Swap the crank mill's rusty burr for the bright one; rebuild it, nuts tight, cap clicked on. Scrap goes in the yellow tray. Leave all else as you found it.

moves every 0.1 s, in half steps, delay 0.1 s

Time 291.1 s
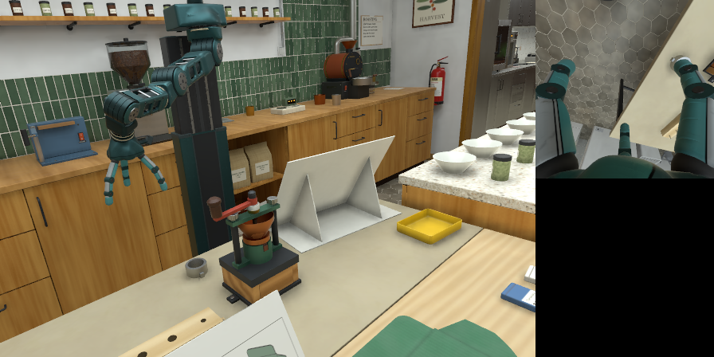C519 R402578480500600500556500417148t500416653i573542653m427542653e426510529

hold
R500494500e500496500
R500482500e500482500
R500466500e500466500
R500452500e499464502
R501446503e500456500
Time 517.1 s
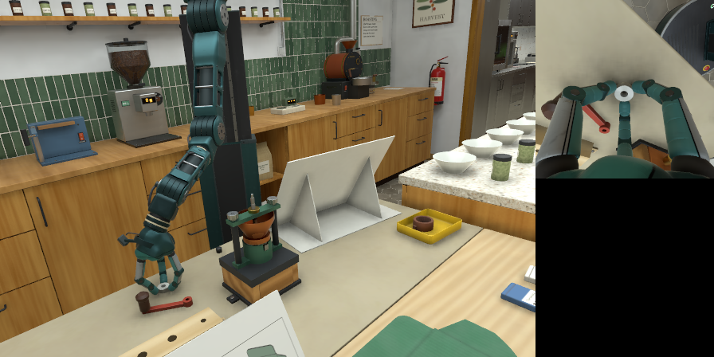C519 R426628438500600500571500571027t500477652i518511653m481511653e454547510

Rt500503499i494497497m505497498
Rt500507497i489494494m510494495
Rt500511495i485491492m514492492
R500494500i486492493
R500480500
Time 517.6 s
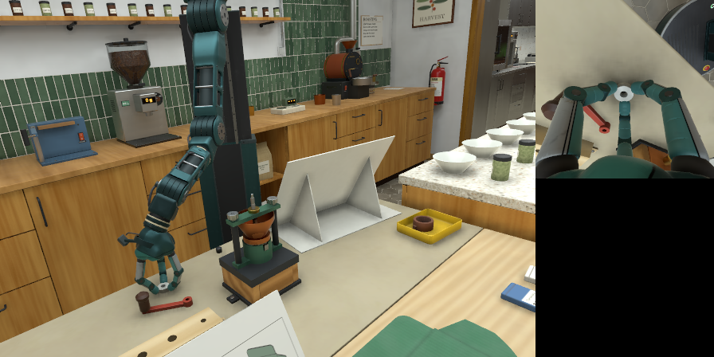C519 R426628438500600500571500571024t500478652i517510652m482510652e454547510

R504458500500496500500m513493494
R510432497500490500500
R521412492500484500500
R537402488500478500500
R553400487500474500500
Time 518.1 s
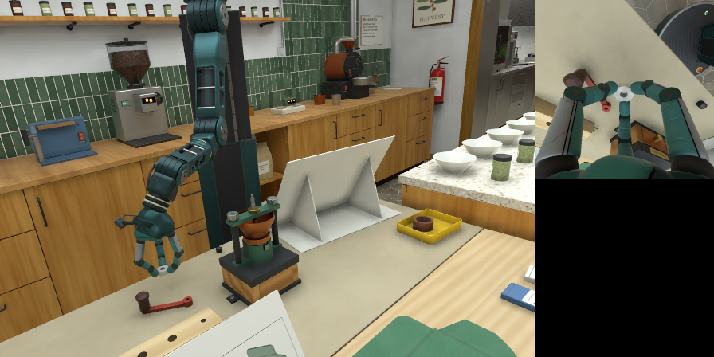C519 R431610436500600499563501578024t500478652i517510652m482510652e456548515

R563404486502470500500
R571410485502468500500
R577412486502468498500
R581418490502468498500
R586422492502466498500
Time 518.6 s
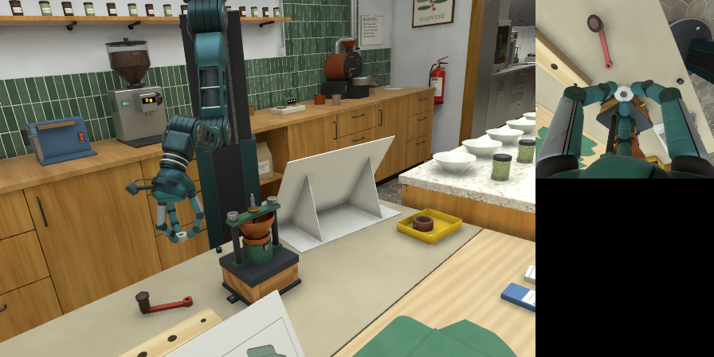C519 R451585433500600500537500593024t500478652i517510652m482510652e459548513

R590426495500466500500
R594428499500468500500
R597432505502470498500
R597438509502472498500
R594450513502474498500
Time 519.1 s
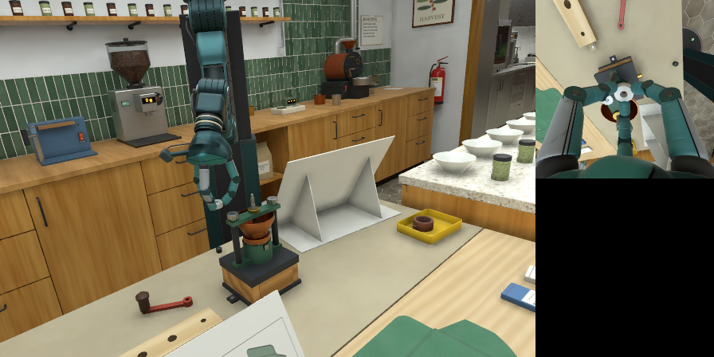C519 R475568434500600500510500599024t500478652i517510652m482510652e466546507

R588462517500478500500
R570482515500484500500
R545504512502490498500
R523514506502496498500
R508510503
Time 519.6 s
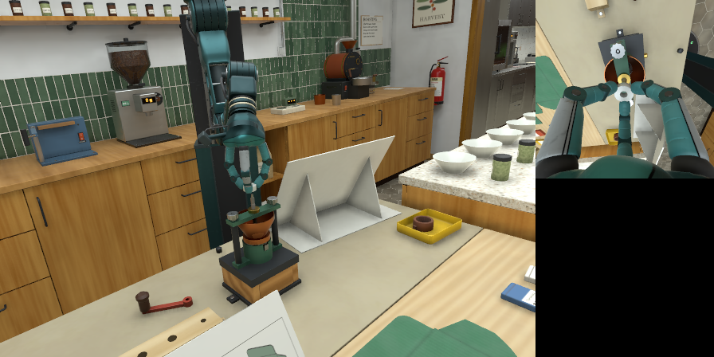C519 R489566437500600500500500600024t500478652i517510652m482510652e471545506

hold
hold
R498506500
R498512502
R498520502
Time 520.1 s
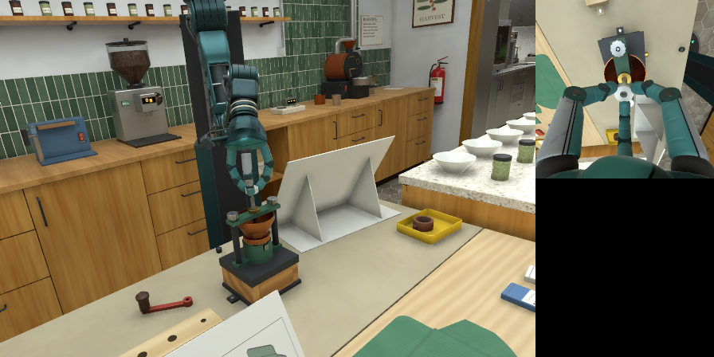C519 R488567437500600500500500600024t500478652i517510652m482510652e471546507

R498524500
R498528500
R500528500i488493494m512492494
R500524500
R500520500
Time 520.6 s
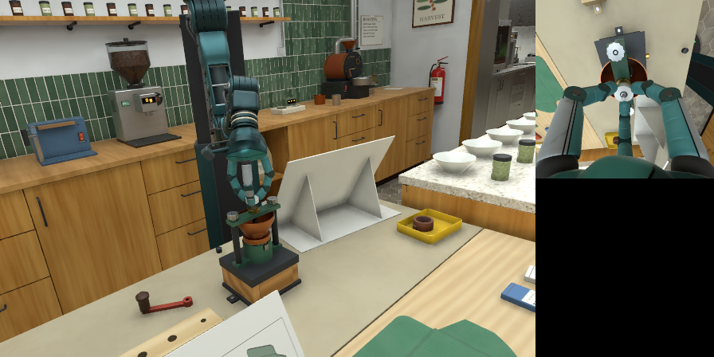C519 R488574437500600500500500600024t500478652i517510652m482510652e469547510

R500516500
R500510500
R500504500
hold
hold
R500502500t500505498i494496497m506496497
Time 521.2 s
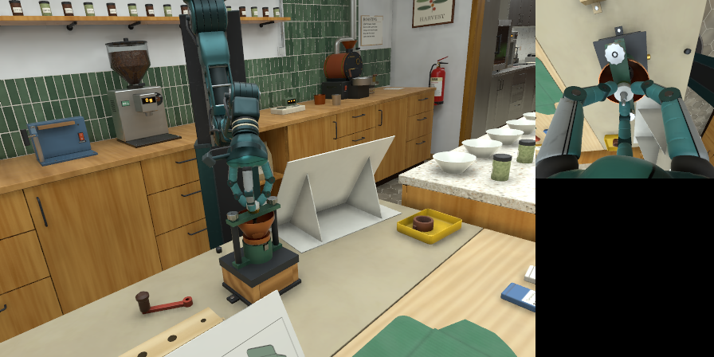C519 R488576437500600500500500600024t500478652i517510652m482510652e469547511

Rt500499500i499500500m501500500
Ri501500500m499500500
R500498500t500499500i501501500m499501500
R500496500t500498500i502501500m498501500
R500494500t500497500i502501500m498501500
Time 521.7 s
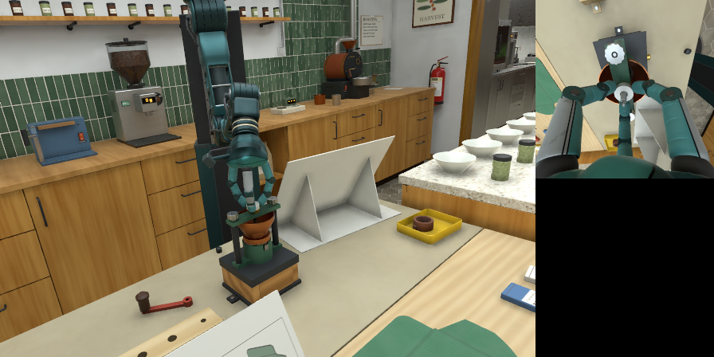C519 R488576437500600500500500600030t500476652i519511653m480512652e469547511

R500484500t500495500i505503500m496502500
R500472500t500497500i505503500
R500456500
R498448500
R484454502500502500500
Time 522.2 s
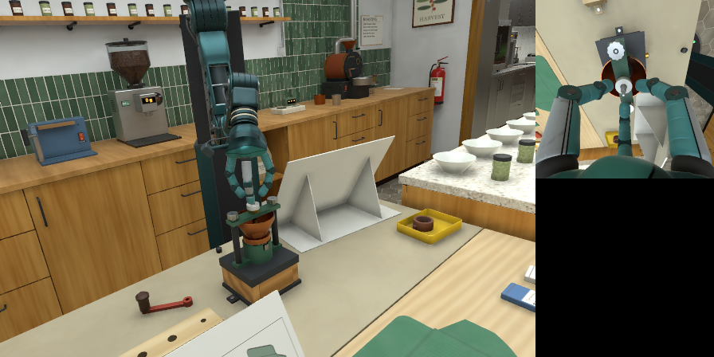C519 R488567437500600500500500600039t500472652i524514653m476514652e470546508

R464470506500506500500
R436496504500510500500
R414518500502514500500m499500500
R406542489502518500500
R407560475500522502500
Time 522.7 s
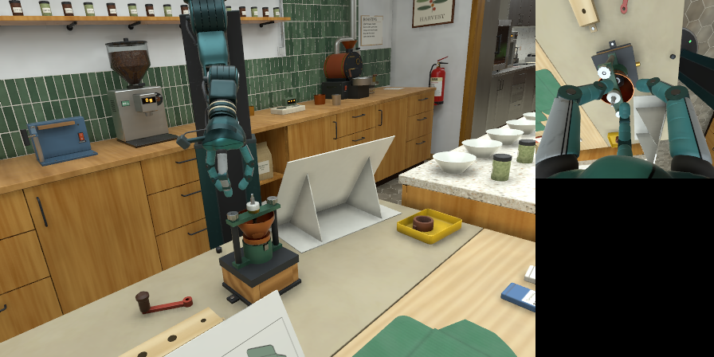C519 R472568437501600500510500599039t500472652i524514653m476514652e465547509

R416574466500524502500
R426580459500526502500
R436586458498526500500
R442592459498524500500
R450598463498524502500
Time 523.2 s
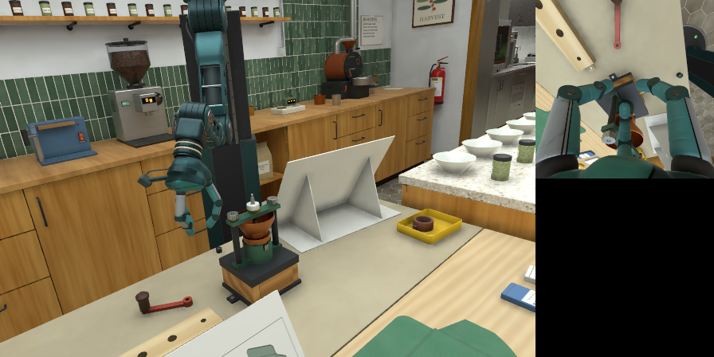C519 R451592427501600501533499594039t500472652i524514653m475514652e460546508

R458600466498522502500
R472600477498520502500
R482592484498516500500
R491572491496512500500
R498550496
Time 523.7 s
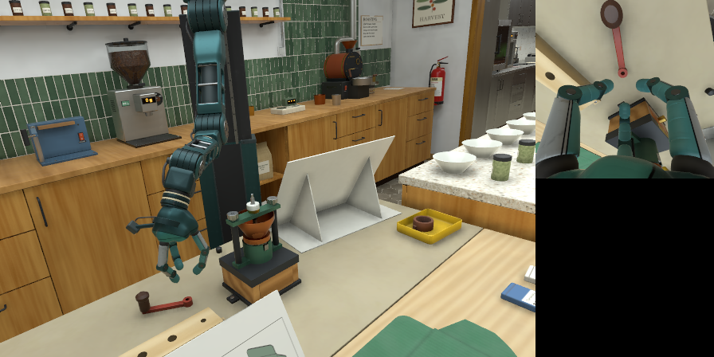C519 R445614422501600501547499588039t500472652i524514653m475514652e458544502

R500526500498502502500
hold
hold
R502500500
R502504500t500502500i498499500m502499500
R500516500t500503499i495497498m504498498
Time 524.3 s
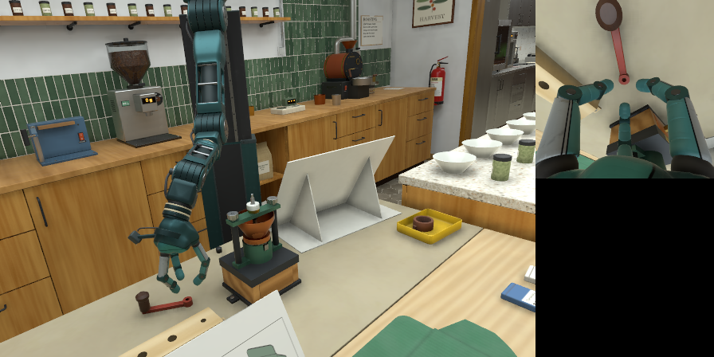C519 R446616422500600500547500588039t500472652i524514653m475514652e458544502

R498530500t500501500i499499500m502499500
R498546498t500503500i496498499m504498499
R498550498t500499501i501501501m499500501
R498544498
R500530500
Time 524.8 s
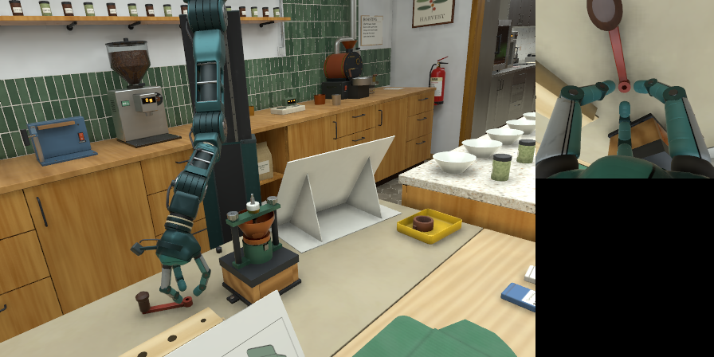C519 R445626422500600501547500588033t500475652i521512652m479512652e458542497

R500514500
hold
R500500500
hold
hold
hold
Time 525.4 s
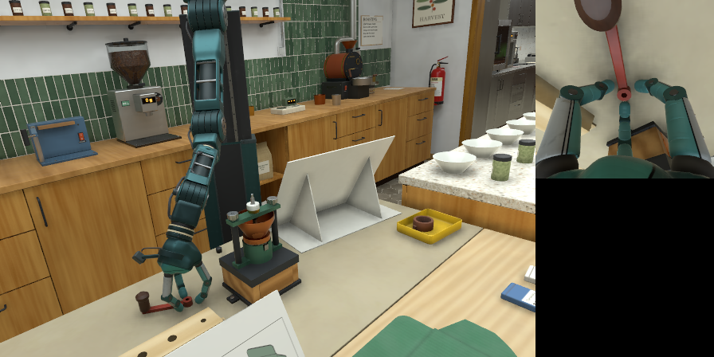C519 R445629422500600500547500588035t500474653i522513653m478513652e458541496

hold
Rt500505500i496497500m504498500
hold
Rt500506500i495497500m504498500
Rt500505500i495497500m504498500
Rt500505500i495497500m504498500
Rt500505500i495497500m504498500
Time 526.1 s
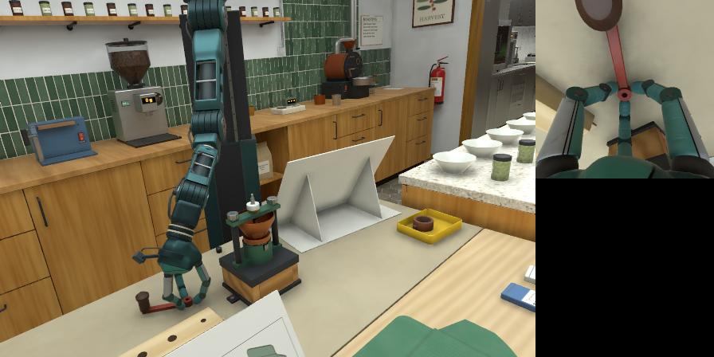C519 R445629422500600500547500588022t500481653i516509653m482510652e458541496

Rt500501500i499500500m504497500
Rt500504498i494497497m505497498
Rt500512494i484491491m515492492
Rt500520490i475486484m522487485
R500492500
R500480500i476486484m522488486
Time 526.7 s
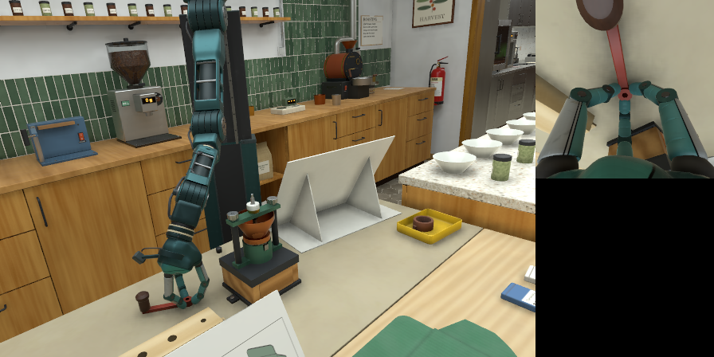C519 R445628422500600500547500588015t500484652i514508652m486508652e458541497

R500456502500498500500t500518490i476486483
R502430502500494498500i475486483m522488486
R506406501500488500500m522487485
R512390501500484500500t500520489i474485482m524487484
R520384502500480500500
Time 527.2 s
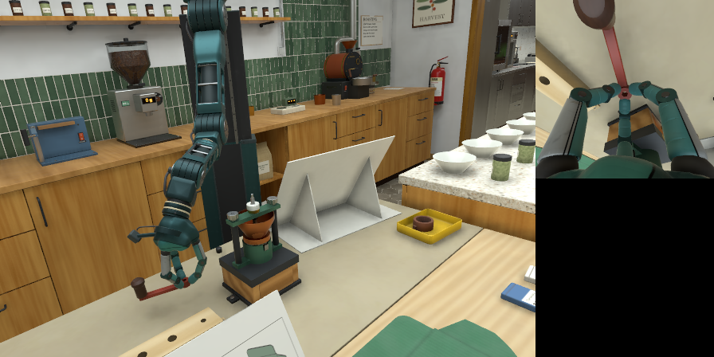C519 R447606422500600499539501592000t500493648i505503648m494503647e458545504

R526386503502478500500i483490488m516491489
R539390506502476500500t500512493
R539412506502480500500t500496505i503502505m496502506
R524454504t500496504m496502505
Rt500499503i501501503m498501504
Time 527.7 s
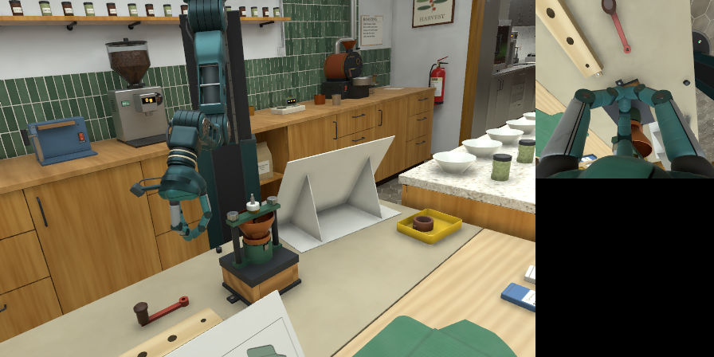C519 R454586423500600499525501597002t500490652i508504652m492505651e460545505

Rt500504501i497498501m502499501
R500500500500500500500t500500501i501500500m499501500
R496508500t500492500i508505500m493504500
R492522499t500486500i513507500m488507500
R486544497500502500500t500482499i516509500m485509500
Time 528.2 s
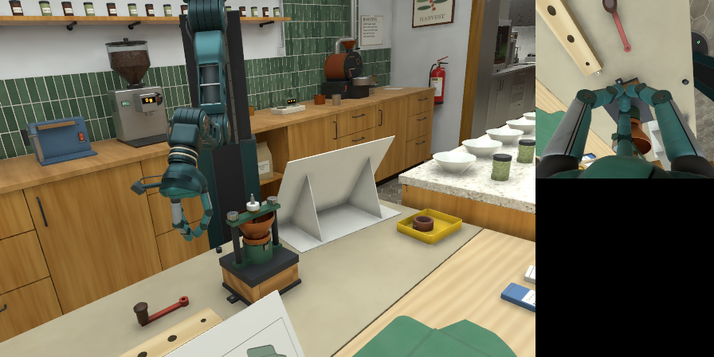C519 R453588423500600500525500597020t500481653i516509652m484509652e460545505

R480562496t500485499i514508500m487508500
R472580497500504500500
R468590497500504500500t500496500
R468588497500504500500
R472580497
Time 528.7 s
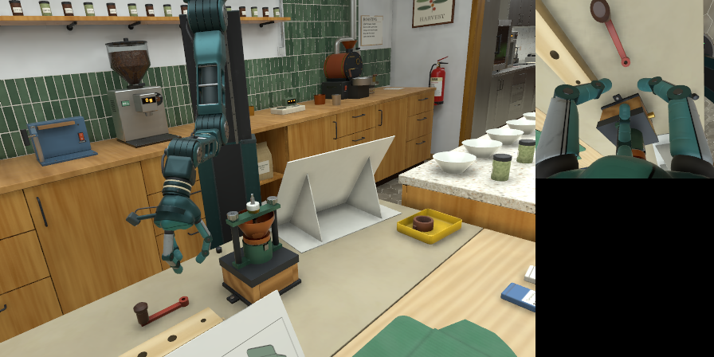C519 R446609422500600501528499596045t500469652i527516652m473516652e458545505

R478562498498502500500
R484544500498502500500
R490524499
hold
hold
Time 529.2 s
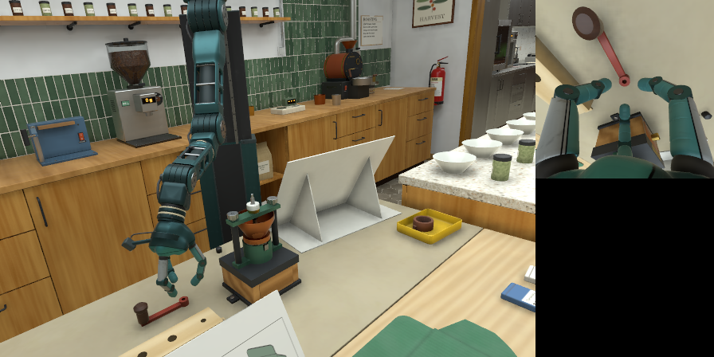C519 R443618422500600500529500596046t500469652i527516652m473516652e456544503

hold
R500514502
R500530500
R500542500
R500544500
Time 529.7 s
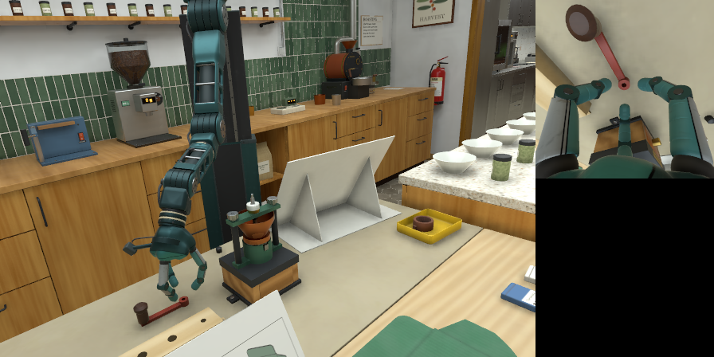C519 R443624422500600500529500596046t500469652i527516652m473516652e456543501

R500538500
R500526500
R500514500
hold
hold
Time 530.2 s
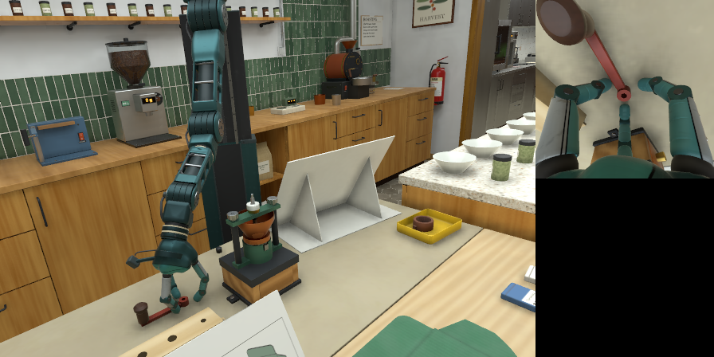C519 R443629422500600500529500596046t500469652i527516652m473516652e456542498

hold
hold
hold
R498502498
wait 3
Rt500505500i496498500m504498500
hold
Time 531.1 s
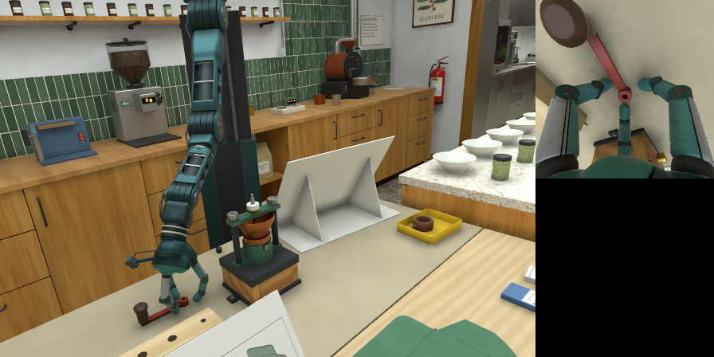C519 R442629422500600500529500596042t500471652i526515652m474515652e455542497

Rt500505500
Rt500505500i496498500m504498500
R500500500t500505500i496498500m504498500
Rt500505500m504498500
Rt500505500i496498500m504498500
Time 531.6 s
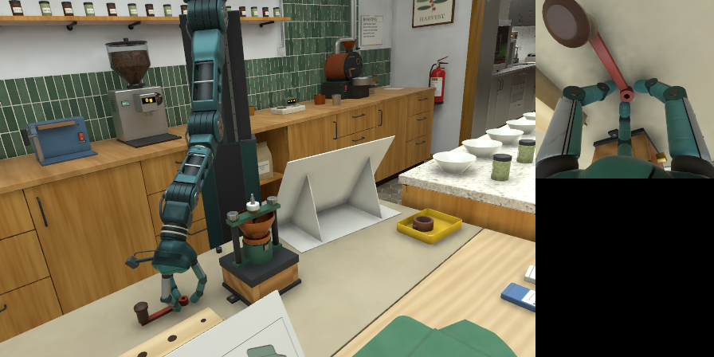C519 R442629422500600500529500596029t500479652i520512652m480512652e455542498

Rt500505500i496498500m504498500
Rt500505500i496498500m504498500
Rt500502500i496498500m504498500
Rt500499500i501500500m504498500
Rt500504498i495497498m504497498
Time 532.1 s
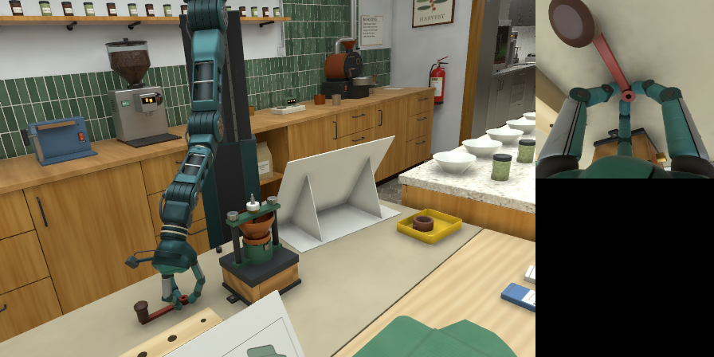C519 R442629422500600500529500596022t500482653i518510653m483510653e455542498

R502500500t500513494i485491492m514492492
R500500500t500520490i476486485m523487485
Rt500518490i473484482m525486483
Rt500514493i471484481
Rt500512493m523488484
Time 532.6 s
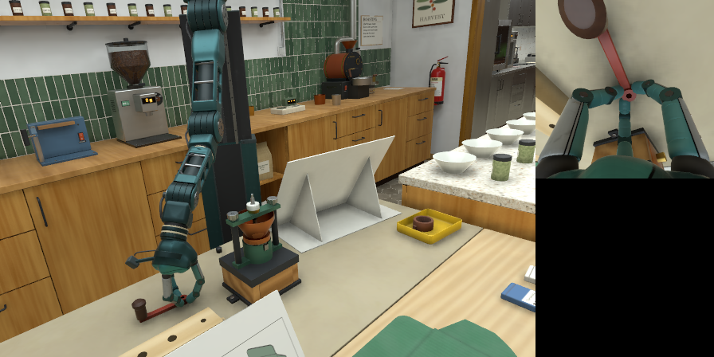C519 R442629422500600500529500596014t500490650i518510652m487508651e455542498

R500496500i473485482m523488484
R500486500i472485482m523488484
R502470500i472485482m523489485
R504444502i472485482m523489485
R509420505500498500500i472485481m523490485
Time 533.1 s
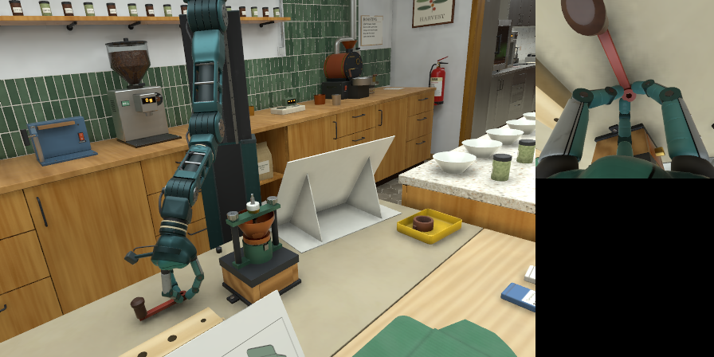C519 R443623422500600500529500596014t500490650i518510652m487507650e456544501

R519404514i471486481m523490485
R532396521500496500500i471486481m524490485
R543396528502494500500i471486481m524491485
R551398533502494500500i471486481m524491485
R558404537502496500500t500512494i471486481m524491485
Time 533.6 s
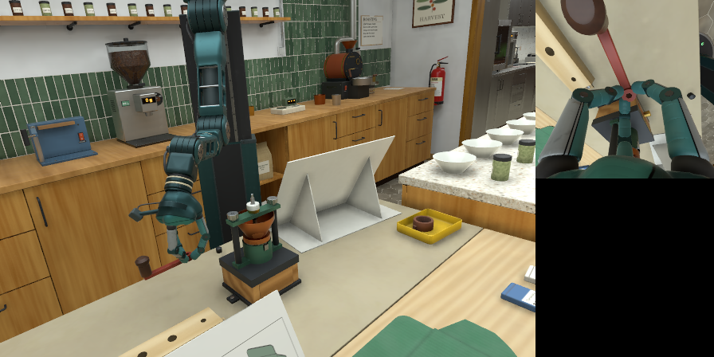C519 R453595429500600499525501597014t500490650i518510652m487507650e459547511

R564410536502496500500i471486481m524492485
R570414535502494500500i471487481m524492485
R575416531i470487481m524492485
R583420526502496500500i470487480m525492485
R588426517502496500500i470487480m525493485
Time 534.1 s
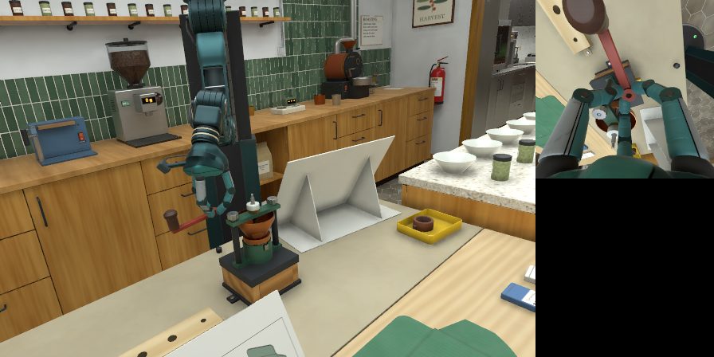C519 R471573437500600499521501598014t500489650i518510652m487507650e464548512

R589440507502496500500t501511493i470487480m525493485
R584456498502496500500i470487480m525493485
R566480496i470487480m525493485
R544498496t501511494i470487480m525493485
R520504496i470487480m525493485
